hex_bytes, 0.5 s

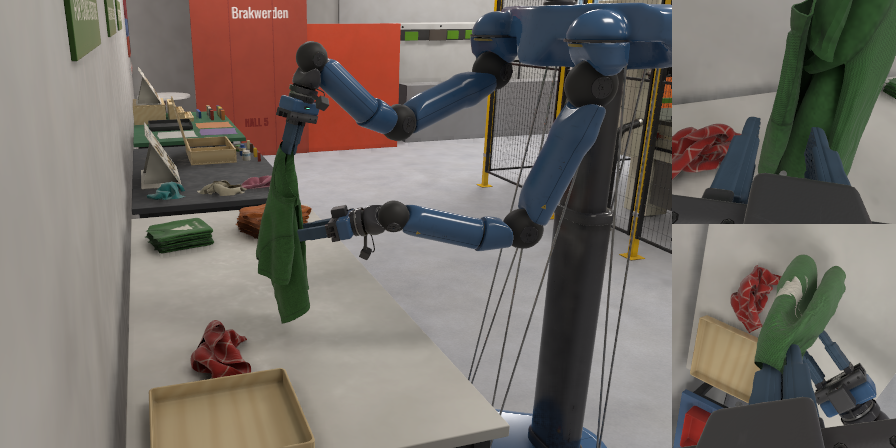R -116 305 1522, -26 96 -7, 65 23 72, 6. L -75 504 1476, -95 24 21, 22 0 98, 40. Base. Camera 800, 0 31 95, 100 0 0

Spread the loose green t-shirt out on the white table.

800800800800800800FFF8187DB98D9067EE7BD9A8800800800
